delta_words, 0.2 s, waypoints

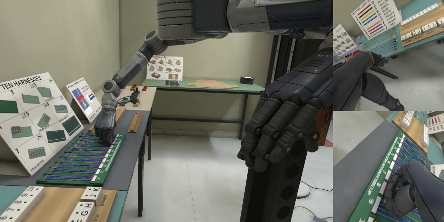R -215 409 864, 0 100 0, 0 0 -100, 0, tips 18 40 106, 19 50 107, 7 43 67, -10 41 60, -22 40 54. L 169 136 296, 0 100 0, 94 0 33, 96, tips 15 12 123, 21 -106 124, 4 -106 125, -13 -107 122, -28 -104 102. Base. Camera 411, 1 28 96, 100 -4 0

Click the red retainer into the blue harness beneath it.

R right 3 near 1 cw 1t501506497i501494497m500500497r500500498l501501498 L right 0 B500500500
